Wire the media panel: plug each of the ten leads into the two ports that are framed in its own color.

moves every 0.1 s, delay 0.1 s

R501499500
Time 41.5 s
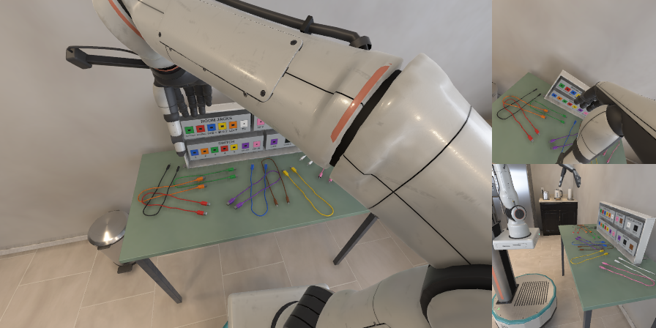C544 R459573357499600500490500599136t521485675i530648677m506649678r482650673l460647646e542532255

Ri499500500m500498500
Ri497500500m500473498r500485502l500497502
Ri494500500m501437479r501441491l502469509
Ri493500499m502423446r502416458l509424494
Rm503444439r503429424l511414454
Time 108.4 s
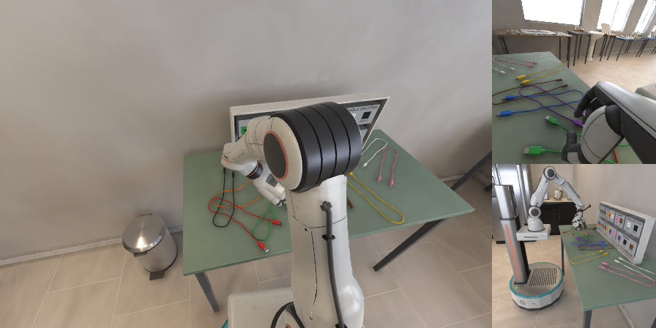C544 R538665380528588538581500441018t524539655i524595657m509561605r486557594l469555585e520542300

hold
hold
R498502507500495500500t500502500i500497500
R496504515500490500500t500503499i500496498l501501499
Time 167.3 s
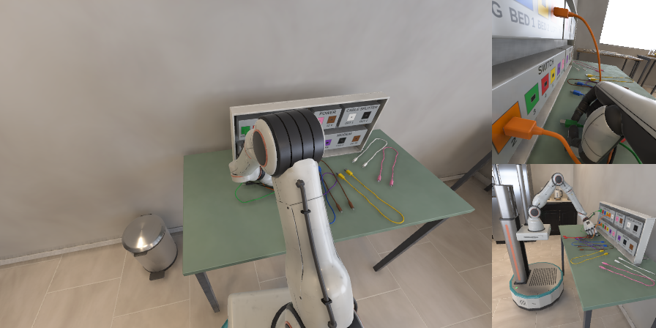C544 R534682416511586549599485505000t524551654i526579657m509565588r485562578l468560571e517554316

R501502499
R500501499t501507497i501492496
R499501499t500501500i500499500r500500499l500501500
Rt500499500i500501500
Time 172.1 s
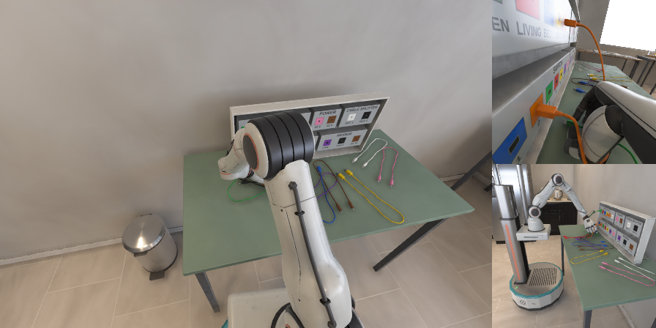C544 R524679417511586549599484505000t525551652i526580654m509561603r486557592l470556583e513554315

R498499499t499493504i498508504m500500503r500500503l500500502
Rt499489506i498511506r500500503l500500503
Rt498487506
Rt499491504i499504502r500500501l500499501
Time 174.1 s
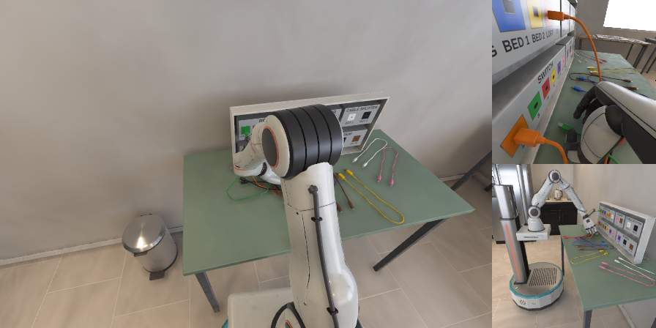C544 R530677416497587550600500505014t525541655i525591657m509561605r486557594l469555584e520548310

R500502505500502501500t500502500i500498500
R500505510500504502500t500502499i500496499
R500508510500505502500t501511496i502489495m500500497r500501497l501501497
R500508508500504502500t500501499i500498499m500501500r499500500l501500500
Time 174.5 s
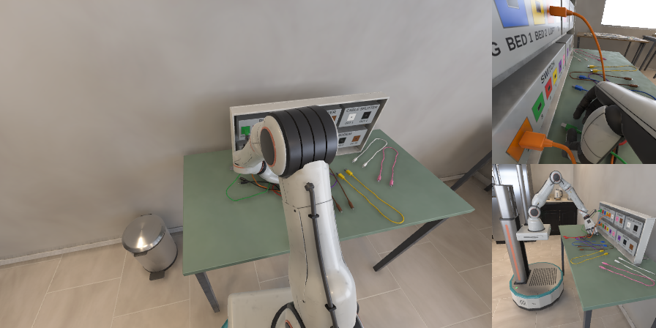C544 R529679419497586551600503501008t525545653i525587655m509561604r486557593l470555584e519551314

R500509505t499499501i499503501r500500501
R501508502
R503505500m500500501l500500501
R504501499
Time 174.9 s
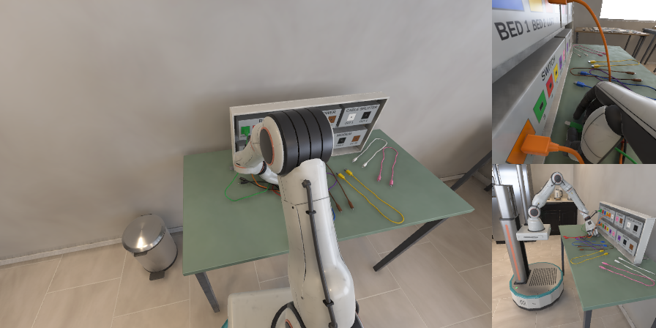C544 R530683420496586551600505500011t524544654i525590656m509562605r486557594l470555584e519552316

R504497499
R505495499
R505494499
R505495498
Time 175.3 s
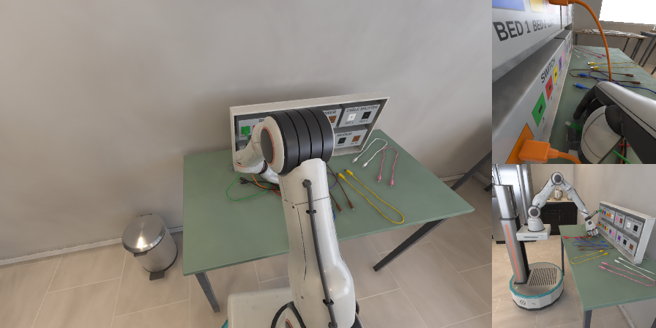C544 R532681420497587550600504499011t524544654i525590656m509562605r486557594l470555585e520552315

R505495498
R505495499
R505496499
R506498499
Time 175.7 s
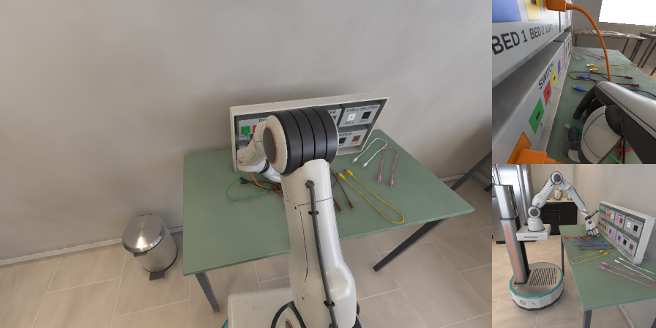C544 R534680420498587550600503499011t524544654i525590656m509562605r486557594l470555585e521551314

R506499499
R506500499
hold
hold
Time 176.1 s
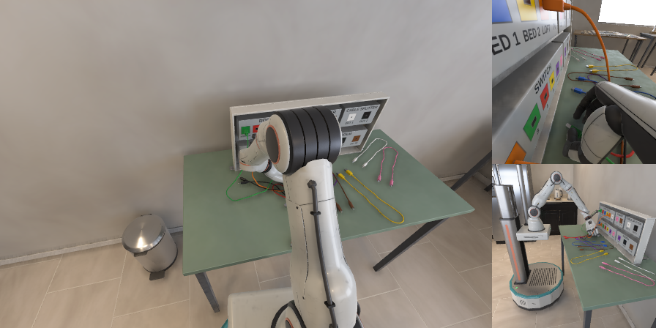C544 R536680420498587550600503499011t524544654i525590656m509562605r486557594l470555585e522551314

hold
hold
R499499498500504500500t500499500
R496499496500507499500i500501500
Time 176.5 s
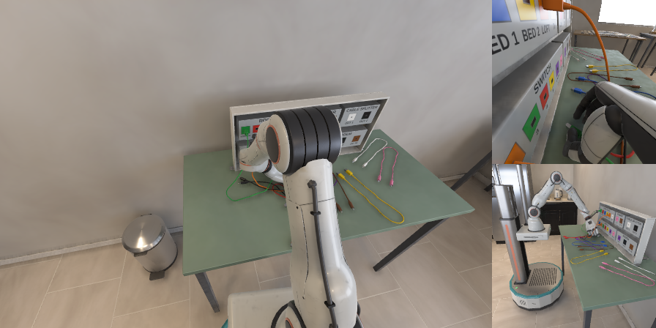C544 R536680420499587550600503497011t524544654i525590656m509562605r486557594l470555585e521551315

R494499495500508498500
R494499495500509498500
R495501496500508499500
R496502497500506499500
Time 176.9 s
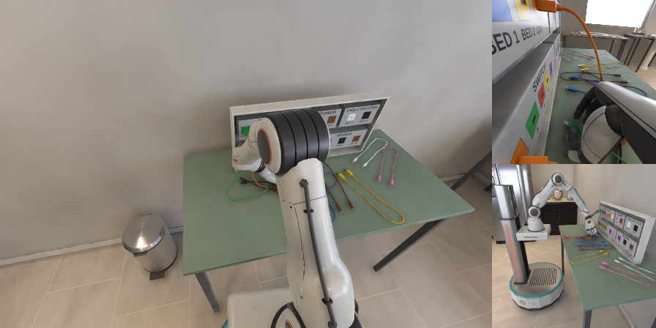C544 R533680418507586550599501484012t524543654i525591656m509562605r486557594l470555585e518554317

R499505497500504499500
R500507498
R500505499
hold
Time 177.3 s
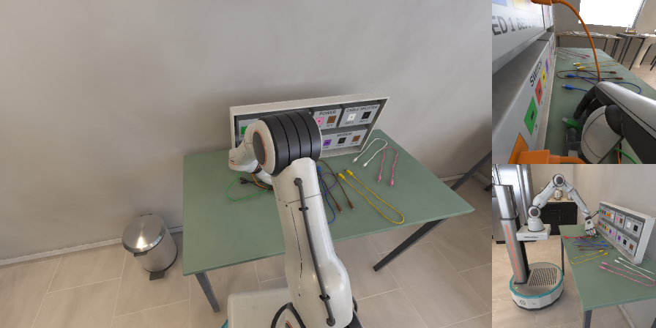C544 R533682417510586549598500481012t524543654i525591656m509562605r486557594l470555585e516556319

hold
hold
Rt500505500i500495500
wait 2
Rt500503500i500495500
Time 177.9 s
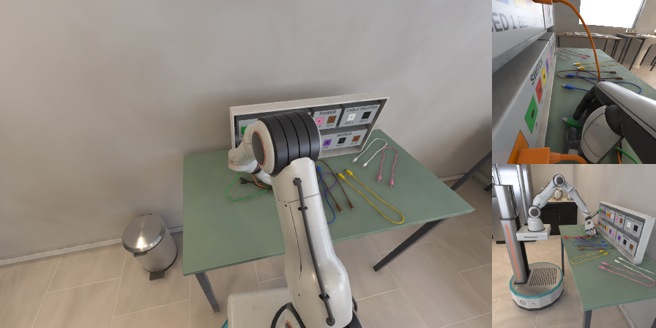C544 R533682417510586549598500481006t524547654i525587657m509562605r486557594l470555585e516556319

hold
Ri500495500
Rt500503500i500495500
Ri500495500
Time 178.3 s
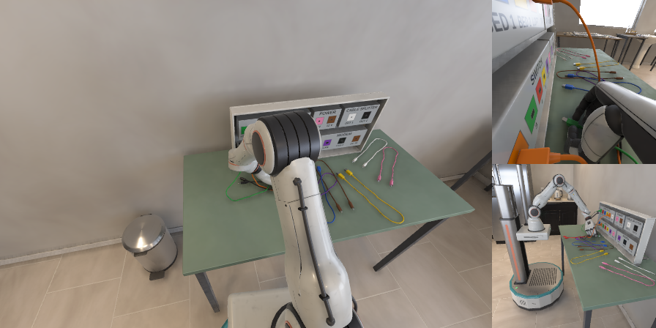C544 R533682417510586549598500481002t524549655i525583657m509562605r486557594l470555585e516556319

Rt501503498i501495497r500500499l500500499
Rt502514493i503486491m500500496r500500496l500501497
Rt504523487i505478485l501501496
Rt504525486i505477484m500500495r500500496l501501496
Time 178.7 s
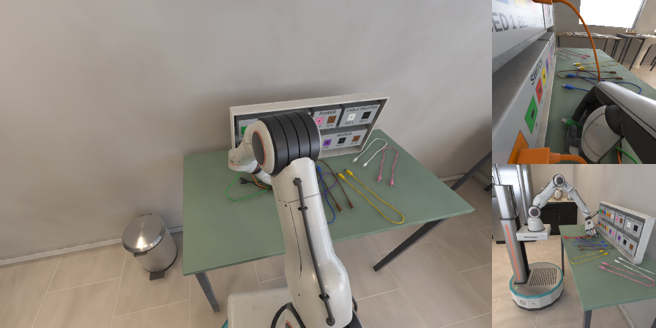C544 R533682417510586549598500481000t524551654i526580656m509562603r486557592l469556583e516556319

Rt504526486i506475484m500500495r500500496l501501496
Rr500500496
R501498500i505475484m500500496r499501496l501501497
R501495500m500500496r499501496l500501497
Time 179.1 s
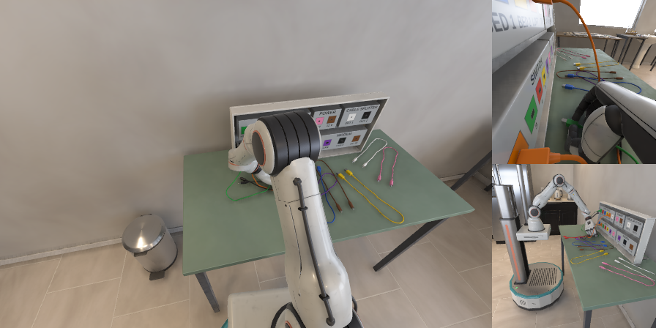C544 R533682417510586549598500481000t524552654i526580657m509562597r486557587l470557578e516556319

R500491499
R500488499m500500496r500501496l500501497
R500483500m500500496l500501497
R499477500
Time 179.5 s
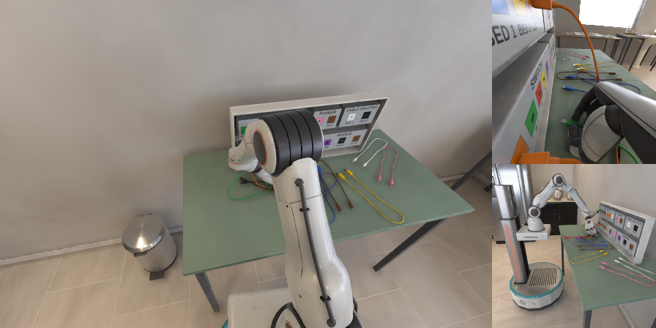C544 R533679417509586550598500481000t524552654i526580657m509562593r486558582l469559574e517553316

R500476499m500501497r500502498l500501498
R501476499
R501478499
R500482499t505526486i505474483m500501500r499502499
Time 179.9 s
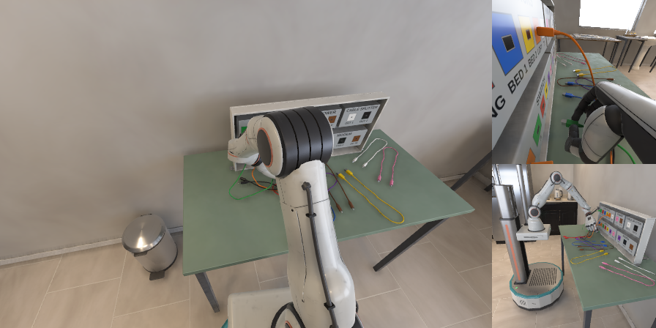C544 R533669417510586549598500481000t524552654i526580657m509563589r486560580l469560572e519549311

R500488500
hold
hold
R501499499
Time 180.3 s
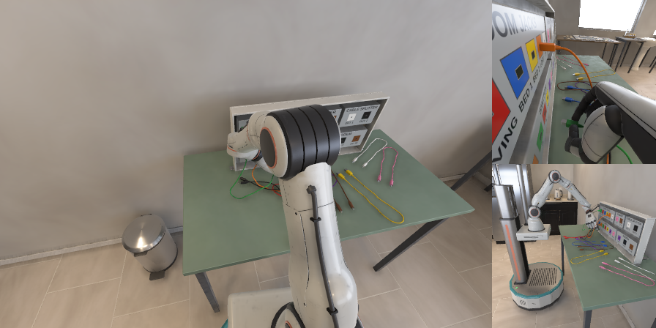C544 R533665417510586549598500481000t523552654i526580657m509564589r485561579l469560572e519548310

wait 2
R501497488500496501500
R502496475500492503500
R502493464500489504500
R502493460500487505500
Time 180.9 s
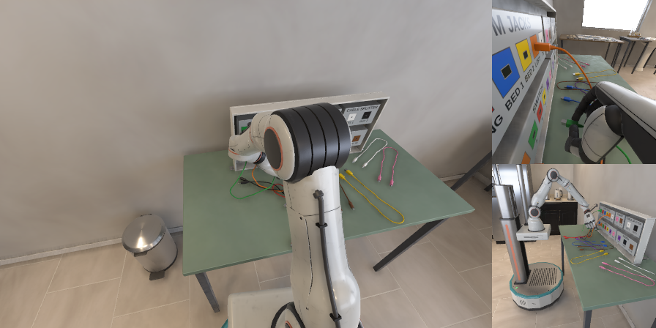C544 R533664411504587550599502489000t523552654i526580657m509564589r485561579l469560572e523542300

R503494462500488508500
R504495469499490511500
R504496479497493514500
R504496486497495515500
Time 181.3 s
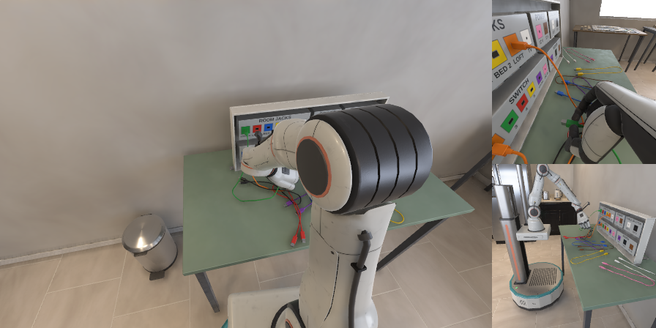C544 R533662396484586549599515506000t523552654i526580657m509564589r485561579l469560572e531534282

R504496490497496516500
R503497491497497516500
R503497493497497515500
R503497493498497514500
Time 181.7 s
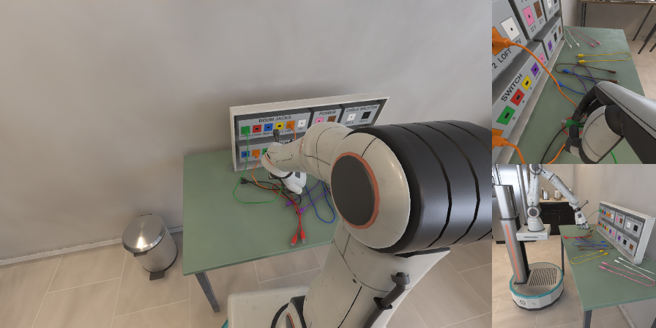C544 R533660392461581544592538510000t523552654i526580657m509564589r485561579l469560572e535533274

R503497493498497514500
R503498493498497514500
R502498493498497513500
R502498492497497514500
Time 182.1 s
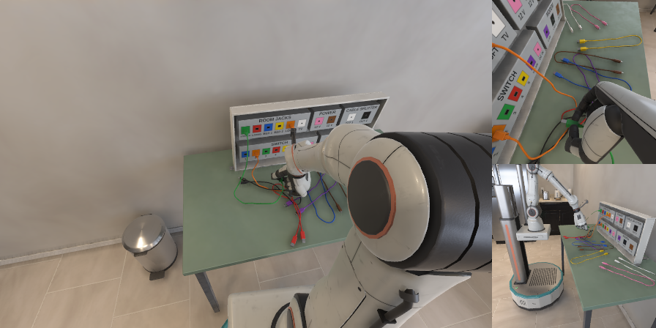C544 R533659389444572541582556512000t523552654i526580657m509564589r485561579l469560572e536532272

R502498492497496515500
R502499494498496516500
R501499496498497516500
R500499498498498516500
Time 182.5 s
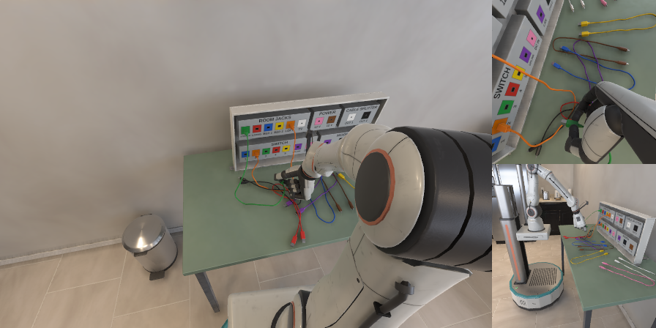C544 R533658385428560535567573513000t523552654i526580657m509564589r485561579l469560572e539533275

R499500500497499516500
R499500503497499516500
R499501504497499516500
R500501504497500516500
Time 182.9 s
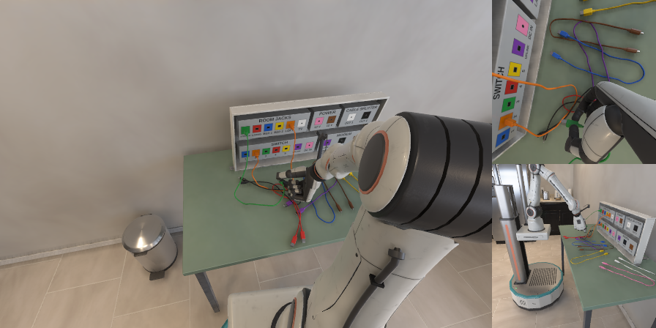C544 R532657386415542532548587511000t523552654i526580657m509564589r485561579l469560572e544535284

R499502504496500516500
R498502504496500516500
R498502504497500516500
R499501503497500516500
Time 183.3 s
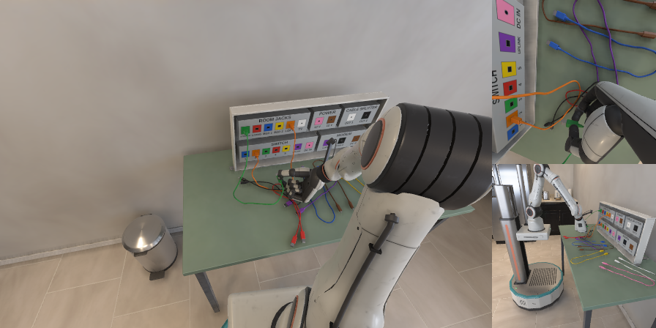C544 R531657388408523530526596505000t523552654i526580657m509564589r485561579l469560572e551540295

R498502507497500516500
R496502515497500514500
R494502523498500512500
R494501526
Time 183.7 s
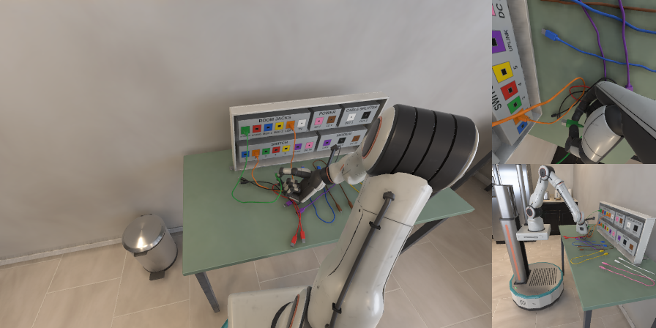C544 R529657393405504529504600500000t523552654i526580657m509564589r485561579l469560572e557547306

R494501525500500502500
R494500524
R495500519
R498500510
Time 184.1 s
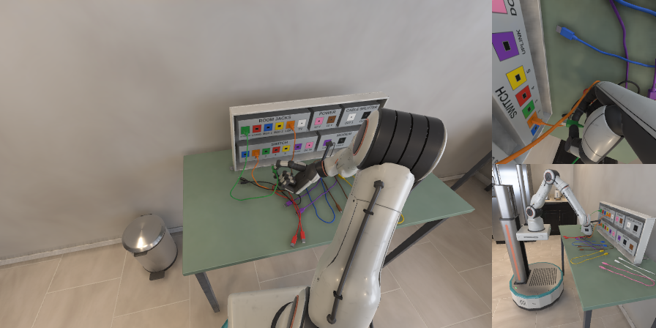C544 R527658404404500529500600500000t523552654i526580657m509564589r485561579l469560572e557552313

hold
hold
hold
hold
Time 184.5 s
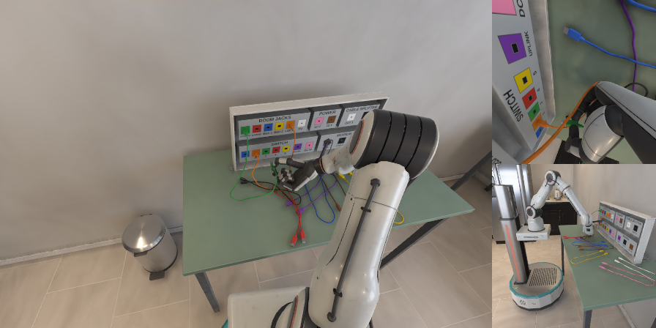C544 R526658406404500529500600500000t523552654i526580657m509564589r485561579l469560572e557552313

hold
R499499498
hold
hold
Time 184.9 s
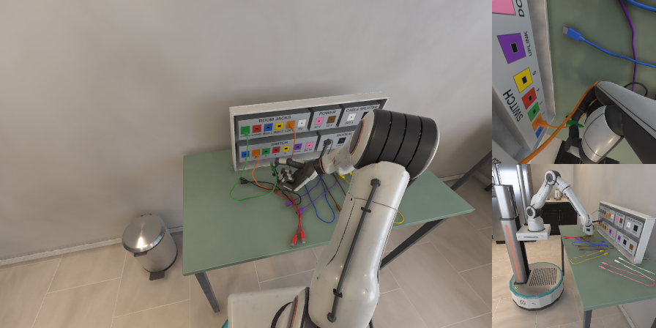C544 R526658405404500529500600500000t523552654i526580657m509564589r485561579l469560572e557552313

hold
R499499507496499499500
R497498516493498499500
R495498520492498499500
R495499519493498498500
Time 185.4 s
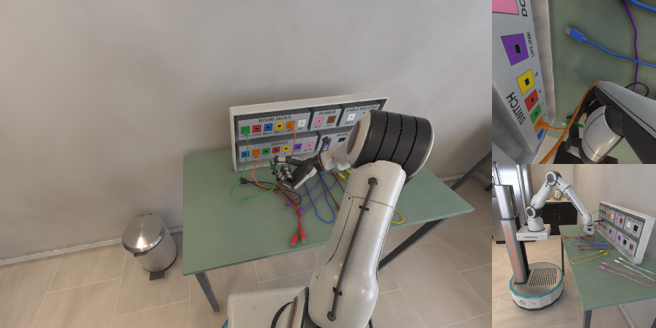C544 R525658409404503528501600494000t523552654i526580657m509564589r485561579l469560572e557554315

R496499516494498498500
R497499514495498499500
R498499508497499500500
hold
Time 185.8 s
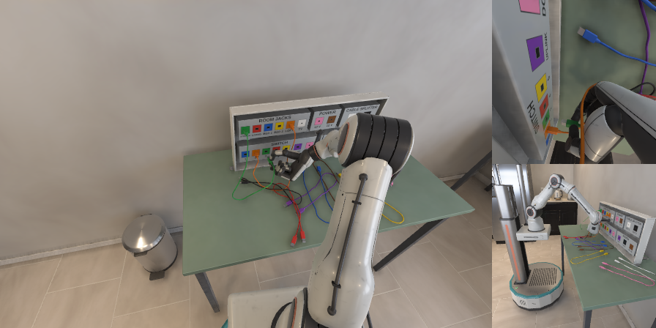C544 R523658417403508524504599484000t523552654i526580657m509564589r485561579l469560572e556559322

hold
hold
R499498505
R498498510
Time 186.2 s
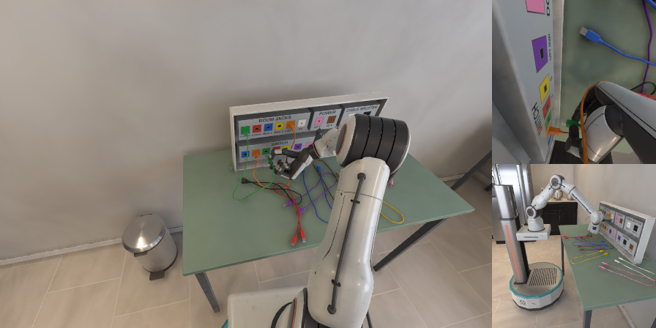C544 R523658417403507524503599484000t523552654i526580657m509564589r485561579l469560572e556559322

R497499513501500500500
R497500512501501500500
R498499509
R499498506
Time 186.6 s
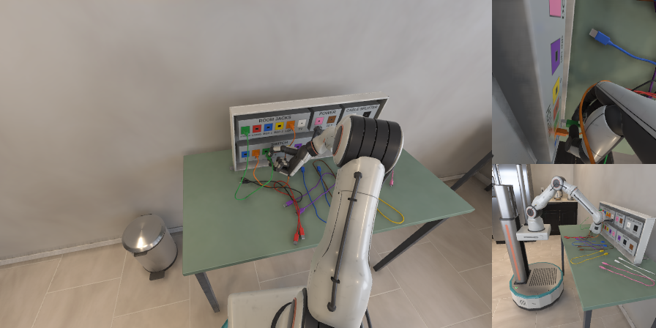C544 R522658423403507525503599484000t523552654i526580657m509564589r485561579l469560572e556562325

R499499504
R499499503
hold
hold
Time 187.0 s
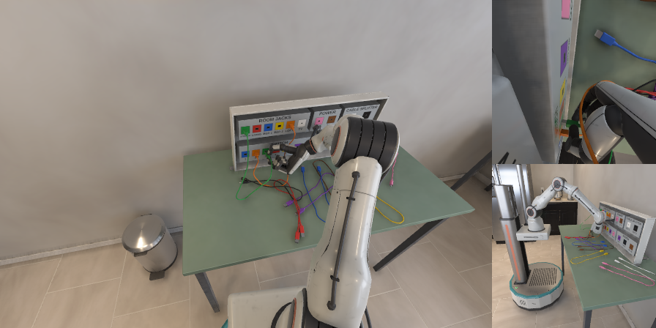C544 R522658425404507525503599484000t523552654i526580657m509564589r485561579l469560572e556563325

R499499499
hold
hold
hold
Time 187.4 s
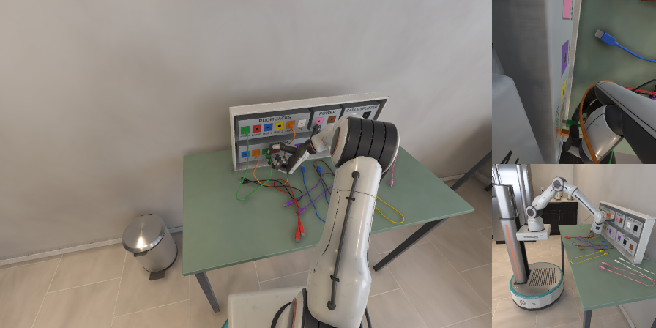C544 R522658425404507526503599484000t523552654i526580657m509564589r485561579l469560572e555563325

hold
R500500500
R500501501
R500501501
R499501501
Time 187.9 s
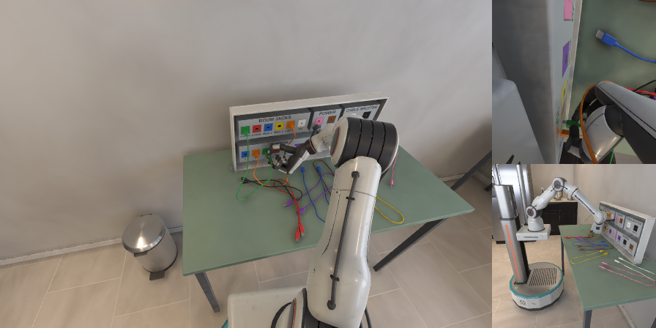C544 R522658425404507526503599485000t522552654i526580657m509564589r485561579l469560572e556563326

R498501501
R497501501
R497499502
R498497501
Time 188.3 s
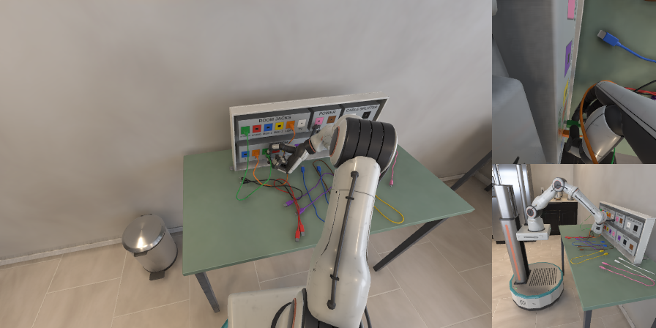C544 R521658426404507526503599485000t522552654i526580657m509564589r485561579l469560572e555564326

R500495501
R501495502
R502498502
R501500503
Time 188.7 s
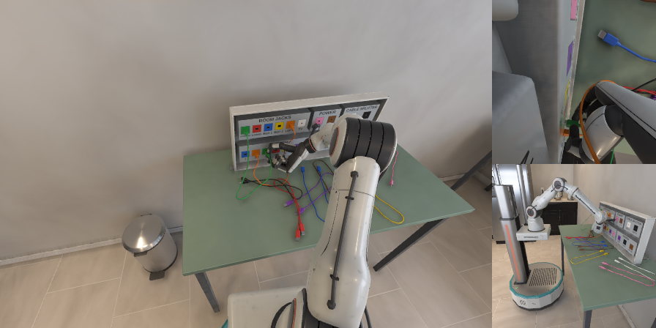C544 R522658426404508525504599484000t522552654i526580657m509564589r485561579l469560572e555564326

R500502503
R499503502t506527485i506473482
R498502501
R497501500
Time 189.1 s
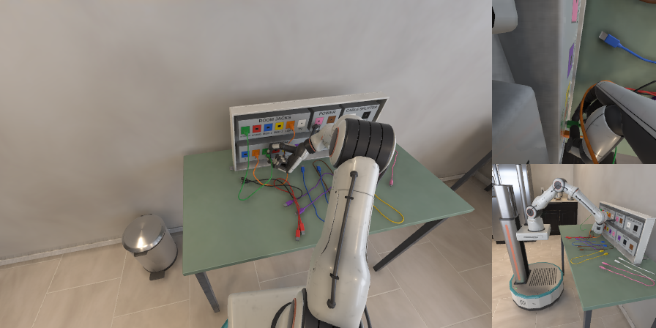C544 R522658427404507526503599485000t521552654i526580657m509564589r485561579l469560572e556564327

R497500500
R498498500
hold
hold
